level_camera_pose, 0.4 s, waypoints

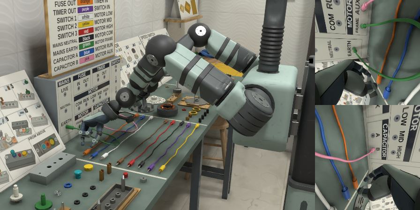R -78 529 1507, 21 81 55, -93 -1 36, 11, tips 13 23 105, 13 56 106, 5 36 62, -8 34 56. L -220 530 1151, -22 81 -54, 93 1 -38, 11, tips 13 -23 104, 12 -56 106, 5 -36 62, -8 -34 56. Base. Camera 566, 1 32 95, 100 -3 0
R480632627521581555407499536011t500500500i500500500m500500500r500500500 L445633538478581446593501462011t500500500i500500500m500500500r500500500 B500500500

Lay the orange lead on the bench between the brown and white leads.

R481639626521581555407499536011 L445639538477581446593501463011
